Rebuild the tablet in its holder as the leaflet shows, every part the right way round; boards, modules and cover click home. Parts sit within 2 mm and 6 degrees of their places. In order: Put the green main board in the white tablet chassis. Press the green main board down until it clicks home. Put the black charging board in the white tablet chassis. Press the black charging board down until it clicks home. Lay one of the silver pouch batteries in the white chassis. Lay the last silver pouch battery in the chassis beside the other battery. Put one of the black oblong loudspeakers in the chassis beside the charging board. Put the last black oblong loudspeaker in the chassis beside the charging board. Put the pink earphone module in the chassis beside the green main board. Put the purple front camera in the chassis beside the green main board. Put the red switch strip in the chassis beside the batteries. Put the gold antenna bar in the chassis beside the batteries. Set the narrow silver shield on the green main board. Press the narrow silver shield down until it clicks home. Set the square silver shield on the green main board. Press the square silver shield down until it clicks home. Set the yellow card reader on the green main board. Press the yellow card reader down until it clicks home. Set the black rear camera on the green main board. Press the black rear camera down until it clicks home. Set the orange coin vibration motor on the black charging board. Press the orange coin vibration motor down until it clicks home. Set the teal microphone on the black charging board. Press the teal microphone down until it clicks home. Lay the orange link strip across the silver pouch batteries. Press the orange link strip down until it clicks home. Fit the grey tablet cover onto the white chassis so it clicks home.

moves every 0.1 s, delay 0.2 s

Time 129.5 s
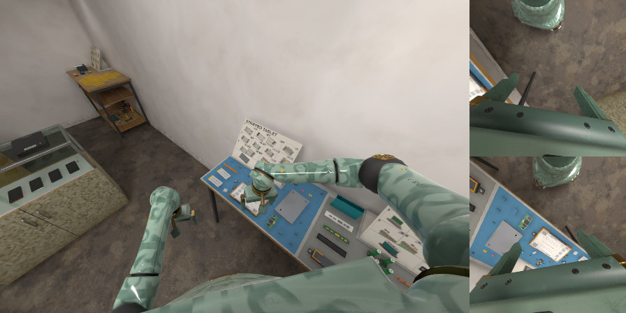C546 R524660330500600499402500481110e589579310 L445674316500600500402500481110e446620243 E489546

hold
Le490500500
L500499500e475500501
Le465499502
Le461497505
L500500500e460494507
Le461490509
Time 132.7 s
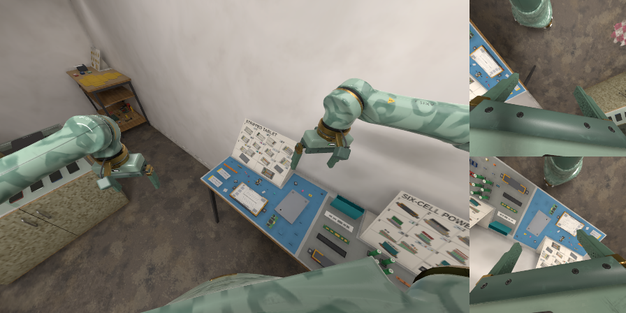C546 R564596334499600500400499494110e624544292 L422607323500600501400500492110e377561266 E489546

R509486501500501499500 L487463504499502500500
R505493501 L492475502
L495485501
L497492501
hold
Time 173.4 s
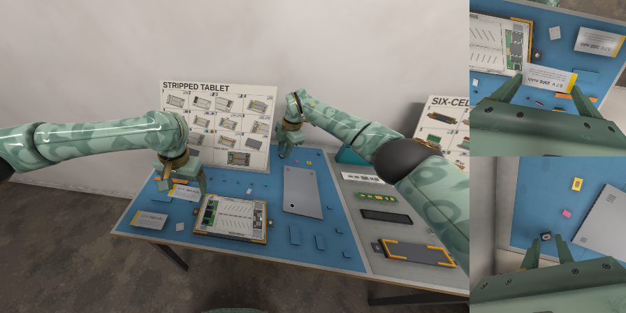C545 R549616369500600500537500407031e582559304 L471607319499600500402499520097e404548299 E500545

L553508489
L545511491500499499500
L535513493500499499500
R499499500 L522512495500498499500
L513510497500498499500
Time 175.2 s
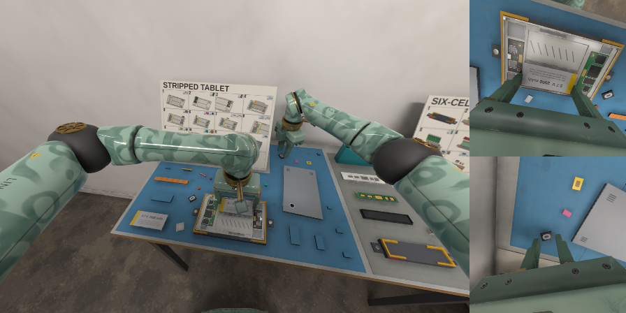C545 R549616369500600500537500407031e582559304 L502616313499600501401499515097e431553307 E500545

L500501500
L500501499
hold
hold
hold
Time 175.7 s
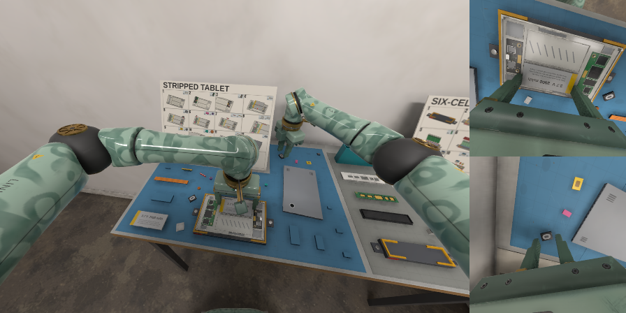C545 R549616369500600500537500407031e582559304 L502617313499600501401499515097e431554307 E500545

L500500499500500500510
L500500499500500500503
L499497500
L499491500
L493485498
L482481495
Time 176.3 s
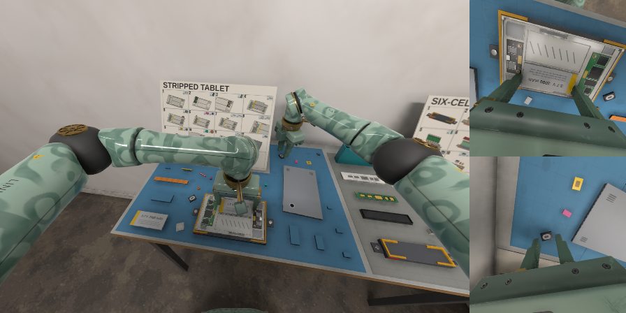C545 R549616369500600500537500407031e582559304 L502616313499600501401499515100e431553307 E500545

L467481492e468488495
L454483490e455490489
L445488488e445493482
R500499499 L441492487e443495476
L439497486e442499470
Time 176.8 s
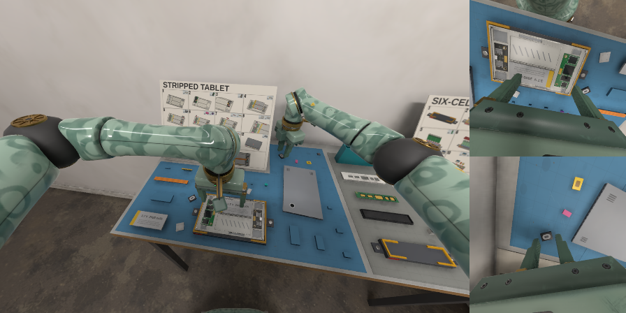C545 R549616369500600500537500407031e582559304 L489608310500600501401500515100e417548304 E500545

L439501486
L440505486
L443509487
L449512489
L459514491
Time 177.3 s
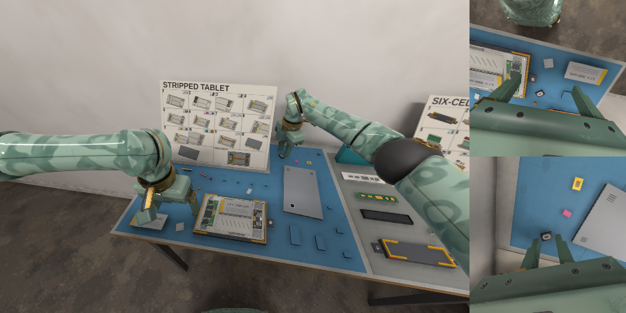C545 R549616369500600500537500407031e582559304 L455607303500600501401500515100e382548282 E500545

L471513493
L481511495
L490508497
L495505499
hold
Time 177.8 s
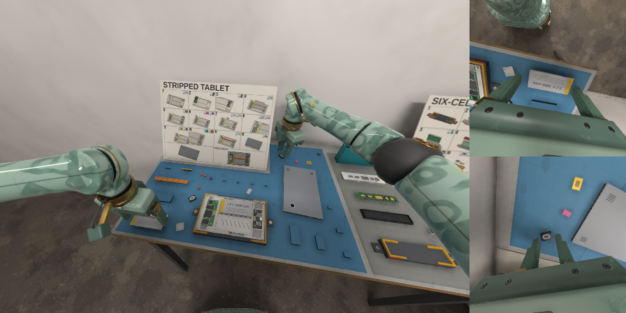C545 R549616369500600500537500407031e582559304 L438614299500600500401500515100e373551268 E500545

hold
L500500499
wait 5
L500502500500500500505
L500505500
L500507500
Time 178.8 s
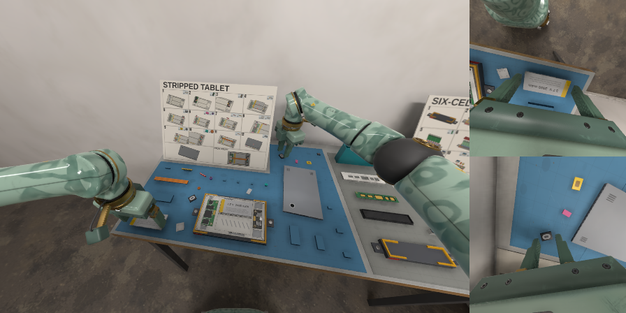C545 R549616369500600500537500407031e582559304 L438615299500600500401500515102e373551268 E500545

L500507500
L500505499
L500503500
L500502500
hold
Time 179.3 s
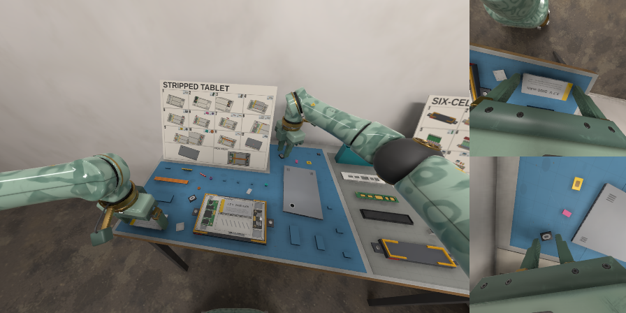C545 R549616369500600500537500407031e582559304 L438618299500600500401500515105e373553268 E500545

hold
hold
L500500499500500500493
hold
hold
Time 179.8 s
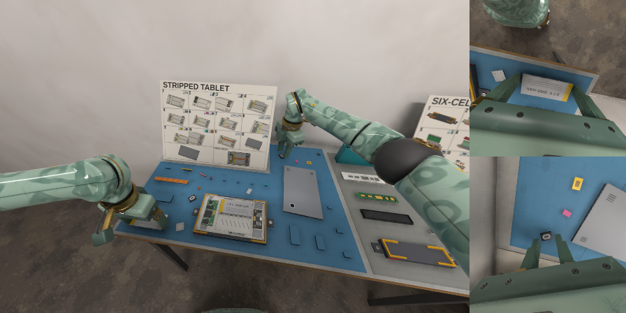C545 R549616369500600500537500407031e582559304 L437619299500600500401500515098e373553268 E500545

hold
hold
hold
L500499500500500500495
hold
L500499500500500500493
L500499499500500500504
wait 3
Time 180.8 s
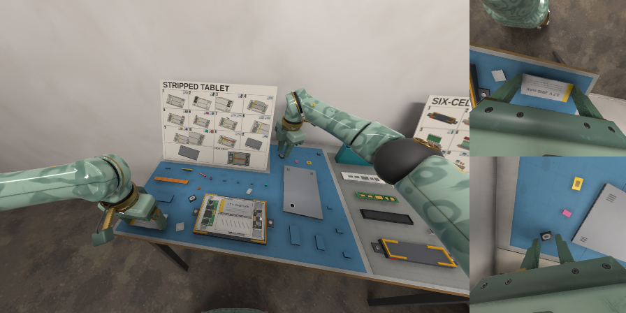C545 R549616369500600500537500407031e582559304 L437619299500600500401500515097e373553268 E500545

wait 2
L501494500
L502487499
L511481499
L523478498
L538478498500500500500
L549482497
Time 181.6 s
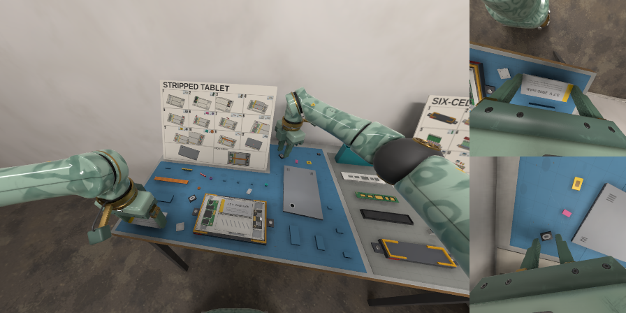C545 R549616369500600500537500407031e583559304 L441613299500600500401500515097e375550272 E500545

L555488496
L556493496
L556498496
L557501497e554502533
L557505497e555506528
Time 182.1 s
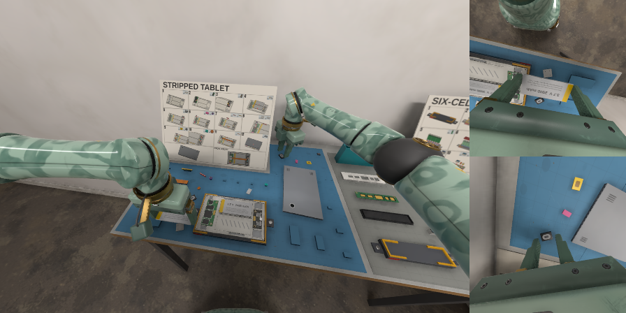C545 R549616369500600500537500407031e582559304 L467606297499600500401499515097e399546296 E500545

L555508496e554508522
L546512496
L536513498
L523512498
L514510499
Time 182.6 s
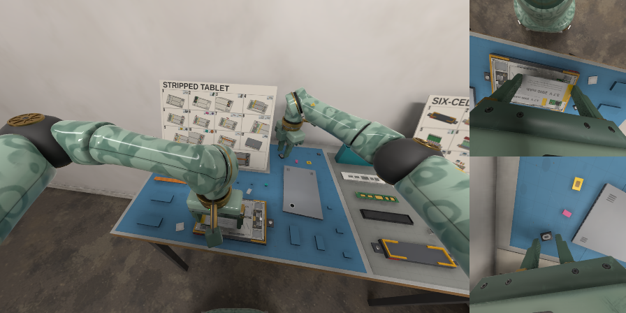C545 R549616369500600500537500407031e582559304 L494611296499600500401499515097e425549306 E500545

L507507499
L503504500500500499500
hold
hold
hold
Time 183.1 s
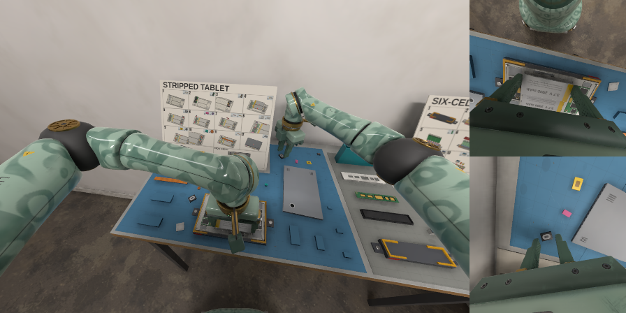C545 R549616369500600500537500407031e582559304 L500614296500600500401500515097e429552307 E500545

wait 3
R499503500 L499501500
R499506501 L499503500
R499508501 L499504500
R499507500 L500503500
R499505500 L500502499
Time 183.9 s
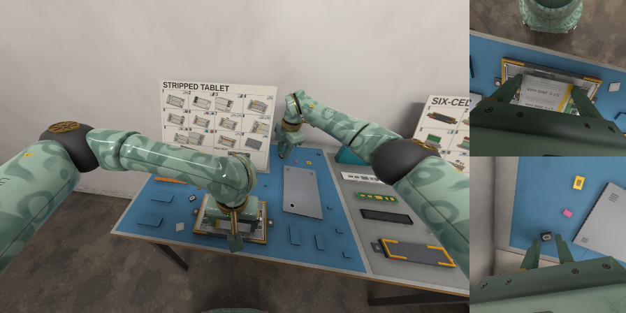C545 R549618369500600500537500407031e582560304 L499615296500600500401500515097e428553307 E500545

R499503500 L500501499
R500502499
R500501499 L500500500
hold
L500500499
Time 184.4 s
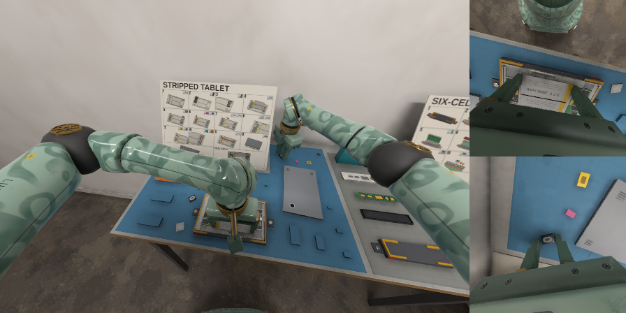C545 R549621370500600500537500407031e581561304 L499617296500600500401500515097e428554306 E500545

hold
hold
R500500500500500500493
hold
R500499499
hold
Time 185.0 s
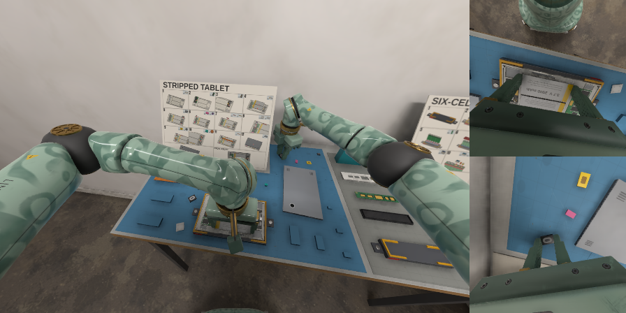C545 R549621370500600500537500407024e580561304 L499617296500600500401500515097e428554306 E500545

hold
hold
R500500500500500500492
hold
hold
R500499499500500500504
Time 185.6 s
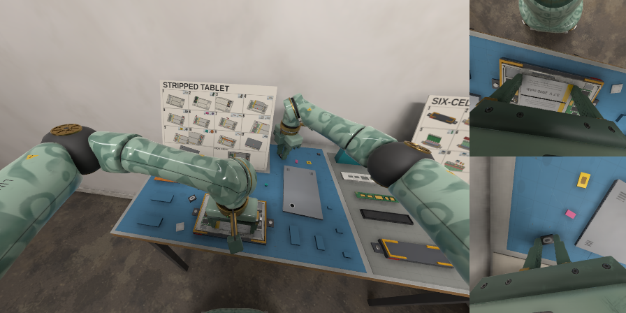C545 R549621370500600500537500407023e580561304 L499617296500600500401500515097e428554306 E500545

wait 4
L500500500500500501510
L500500500500500501503
R500496500 L499496500
R499491500 L498490500
R502484494500497500500 L495484503500503499500
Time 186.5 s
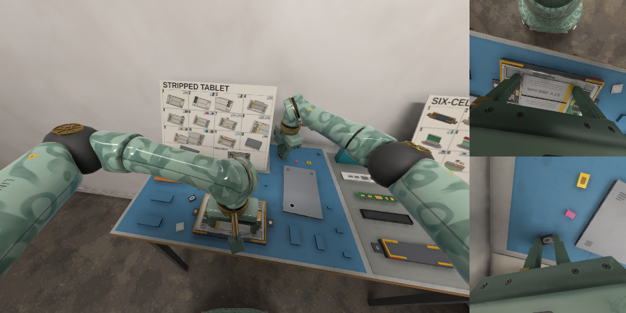C545 R549621370500600500537500407023e580561304 L499617296499600500401499515100e429553307 E500545

R508478485500490501500 L487479509500510500500
R507475473500484501500 L477479516500516500500e474493495
R500477461499482500500 L470484521500519500500e467500491
R491482453499482499500 L465491524500521500500e465505489
R485487450499481500500 L463497526500521500500
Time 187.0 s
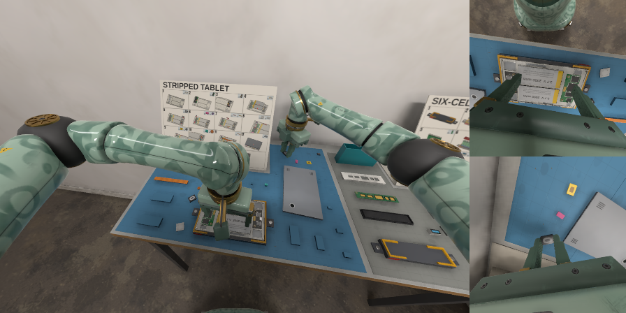C545 R551612364499600501549501413023e590558302 L494608300500600500404500527100e422549306 E500545

R481493450499481500500 L464503526500521500500
R477496451498481500500 L465508526500521501500
R474500452498481500500 L467513523501521501500
R472502453499480500500 L472517520501521500500
R469505455499480500500 L480518514500518500500
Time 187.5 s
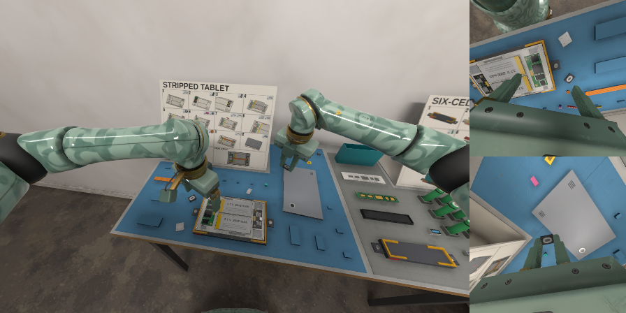C545 R542606337500600501578501437023e602556296 L474608315500600499424500565100e402555297 E500545

R467509458499481500500 L488515508500513501500
R467511464499481500500 L493511504501508501500
R470512473499481500500 L497506501501504500500
R476511482499483501500 L500502500501502500500
R483509489500488501500
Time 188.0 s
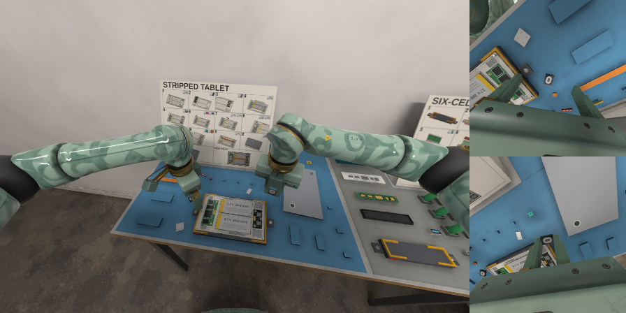C545 R526610315501600500595500468023e595560299 L465616320500600500443500582100e398561293 E500545

R490506494500492500500
R494503497500495500500
R497501499
hold
hold
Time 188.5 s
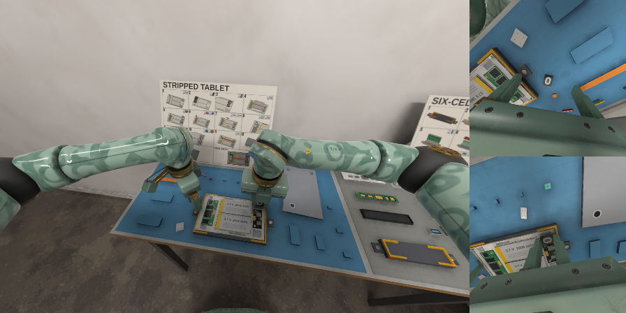C545 R519614311500600500599500486023e591561301 L466616320500600500444500583100e399562293 E500545

hold
L500499500500500500460
L500499500500500500460
L500500500500500500460
L500500499500500500465
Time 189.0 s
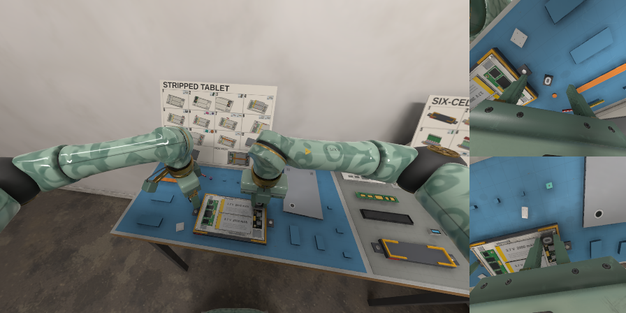C545 R519614311500600500599500485023e591561301 L466616321500600500444500583060e399561293 E500545

hold
hold
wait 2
R500501500 L500502500
R500503500500499500500 L500505500
R500504499 L500507499
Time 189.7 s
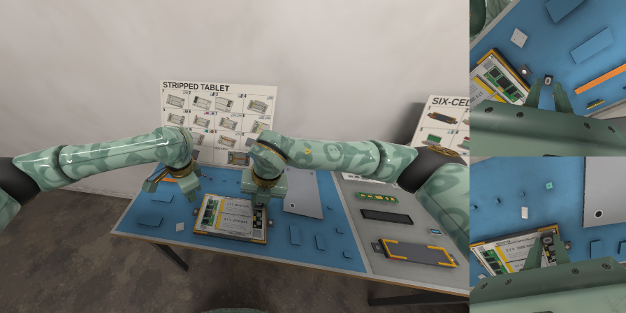C545 R519614311500600500599500485023e591561301 L466617320500600500444500583025e399562293 E500545

R500503499 L500506499
R500502499 L500505500
L500503500
L500502500
R500500500
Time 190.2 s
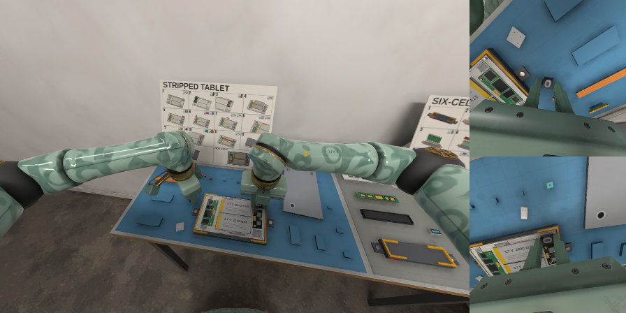C545 R519616311500600500599500486023e591562301 L466620321500600500444500583025e399564293 E500545

L500500499
hold
hold
hold
hold
R500500499
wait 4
R501499499500499500500
hold
hold
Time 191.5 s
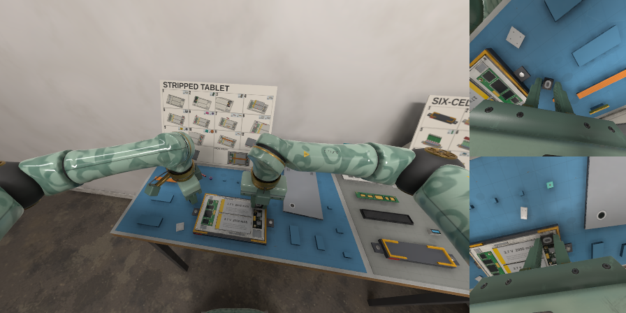C545 R519616311500600500599500486023e591562301 L466620320500600500444500583025e399564293 E500545

hold
L500500500500501500493
hold
hold
L500499499
hold
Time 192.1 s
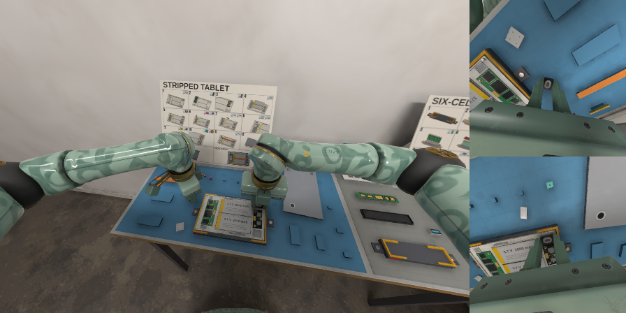C545 R519616311500600500599500487023e591562301 L466620320500600500444500583018e399564293 E500545

hold
hold
L500500500500500500495
hold
hold
L500499499500500500504
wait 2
R500500500500500500510
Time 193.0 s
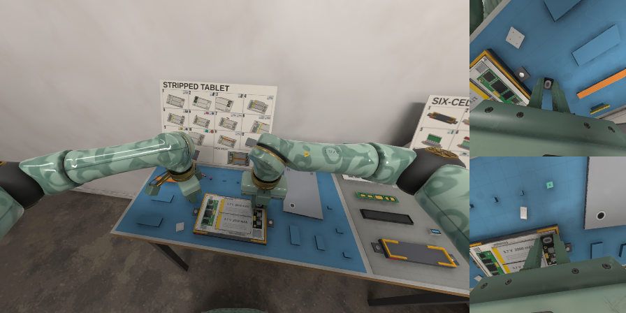C545 R519616311500600500599500487023e591562301 L466620320500600500444500583017e399564293 E500545

R500500500500500500503 L500500500
R500498499
R500493499
R501488501500499500500
R506485506500493500500
R511484512501486500500 L500498499
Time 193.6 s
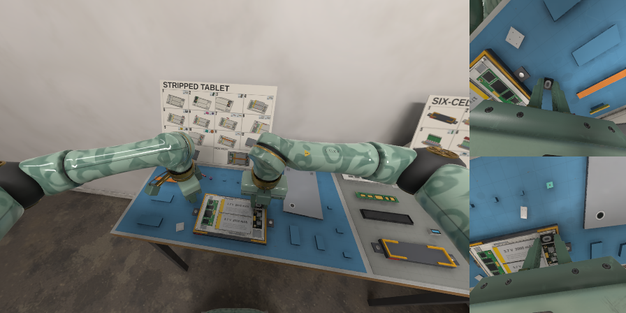C545 R519614311500600500599500487026e591561301 L466620321500600500444500583017e399564293 E500545

R514486516500479500500 L500494499
R516489518500473500500 L501488499e500496501
R517492519500468500500 L508480495500506500500
R517494519500465500500 L518475489500512500500
R518495519500465500500 L530476483500515500500
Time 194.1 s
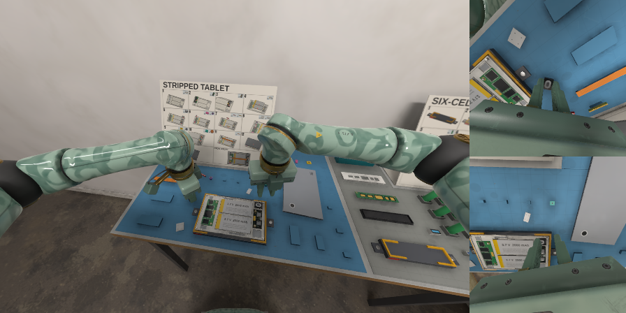C545 R525608319500600500597500523026e597552300 L466617320500600500445500584017e399562294 E500545

R518496520501465500500 L539480478500515500500
R518497520501465500500 L544486475500515500500
R517497519500465500500 L545491473499515500500
R517498519500464500500 L545496473499514499500e542503513
R518499520500464500500e503495498 L546500473500514499500
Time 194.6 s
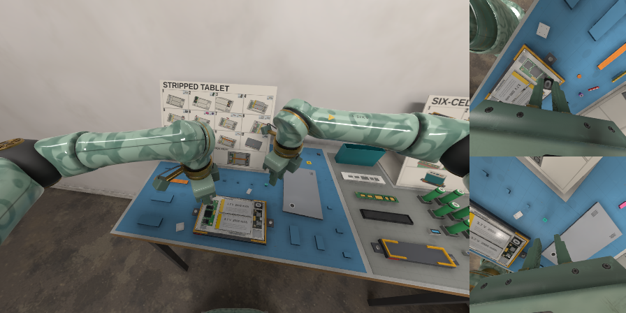C545 R535606329500600500564500577026e601545298 L484607310499600501470499595017e415556303 E500545

R518500520501465499500 L546504473500515499500
R518501519501465499500 L544507474500515499500
R517501519501464500500 L537511478500515499500
R517502519500464500500 L529513483500514499500
R517502520500465500500 L520512488500512499500
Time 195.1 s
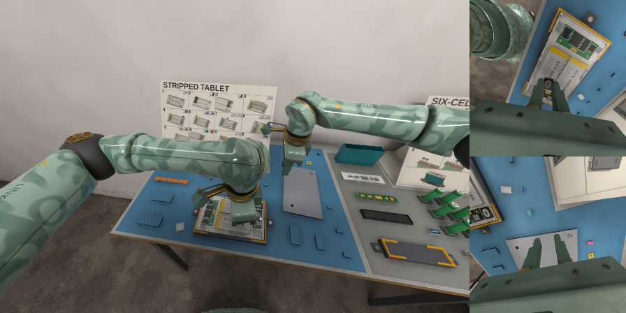C545 R544606340500600500504500600026e602542297 L508609296499600500496500600017e439560306 E500545

R517503520500465500500 L512510493500509499500
R517505519501465499500 L505507496500506500500
R516506519501465499500 L502504498500503500500e502508498
R516507518500465499500
R516508518500466500500
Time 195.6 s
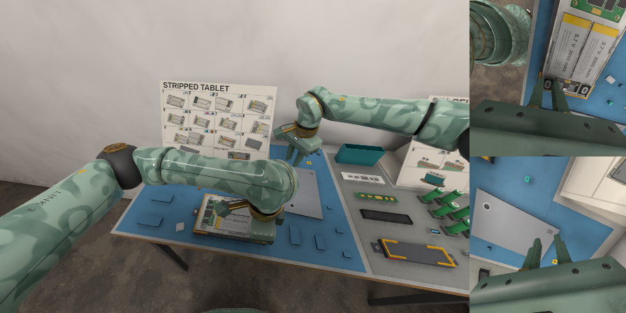C545 R553609351500600500442500582026e601541298 L516614292500600500514500599017e445565305 E500545

R516510517501471500500
R514512516501477500500
R511512512500484499500
R507511507500489499500
R504507504501494500500
